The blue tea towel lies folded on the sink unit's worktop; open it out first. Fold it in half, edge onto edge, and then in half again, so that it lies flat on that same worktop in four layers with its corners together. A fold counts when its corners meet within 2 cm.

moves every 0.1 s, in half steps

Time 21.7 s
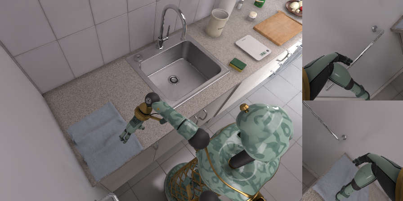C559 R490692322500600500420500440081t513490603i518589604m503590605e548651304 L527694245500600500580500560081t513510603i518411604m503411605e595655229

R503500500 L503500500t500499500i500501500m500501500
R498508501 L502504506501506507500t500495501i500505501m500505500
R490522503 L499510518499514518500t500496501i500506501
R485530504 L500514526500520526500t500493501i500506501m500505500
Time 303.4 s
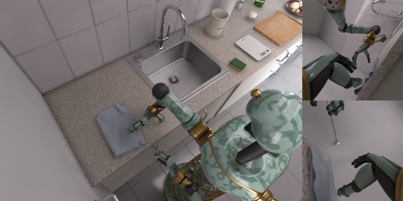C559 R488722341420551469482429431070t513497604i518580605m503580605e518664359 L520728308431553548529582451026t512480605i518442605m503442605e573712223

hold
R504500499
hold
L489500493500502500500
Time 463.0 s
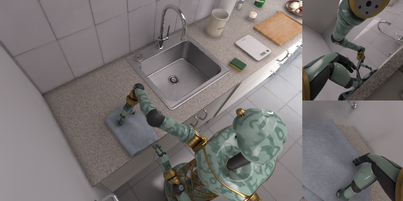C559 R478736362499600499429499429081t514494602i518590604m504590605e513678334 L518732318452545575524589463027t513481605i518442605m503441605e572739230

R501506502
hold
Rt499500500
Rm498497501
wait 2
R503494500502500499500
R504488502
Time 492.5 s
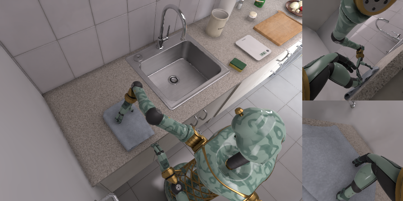C559 R476736365500600500430500429081t512491603i518587605m503587606e513679337 L516730318454552572528586456026t513480605i518442605m503441605e568731229

R508480501t501501501
R514474502t501500501m501501500
R522470506500498500500
R526468510502496499500
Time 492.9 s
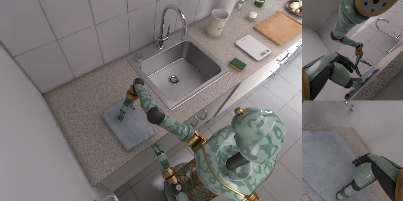C559 R478731366500600500430500429081t512491604i518587605m503587606e514676336 L516729318454551572527586456026t513480605i518442605m503441605e568731228

R528466513502496499500m500501499
R534466514500496500500
R538468516500496500500
R540468519
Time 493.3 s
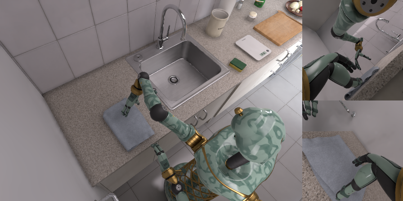C559 R486722369500600501432501426081t513491604i518587605m503588605e517673338 L516729318454551572527586456026t513480605i518442605m503441605e568731228

R543468520500498500500e524480522
R543470520500496500500e528478523
R544470521500496500500
R535478516
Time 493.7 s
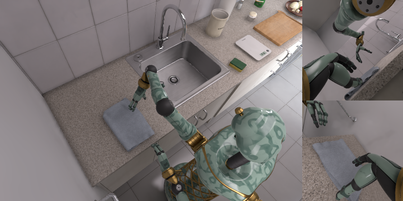C559 R495716374500600500434500425081t513491604i518587605m503588605e523668342 L516729318454551572527586456026t513480605i518442605m503441605e568731228

R518490506
hold
hold
hold
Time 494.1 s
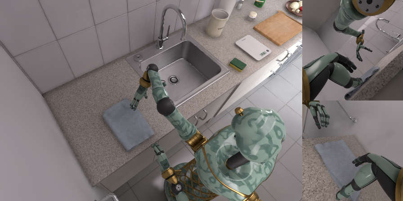C559 R495715375500600501434501425081t513491604i518587605m503588605e524668343 L516729318454552572527586456026t513480605i518442605m503441605e568731228

hold
R480510503502504503500
R456522509505508506500
R446526512508510507500
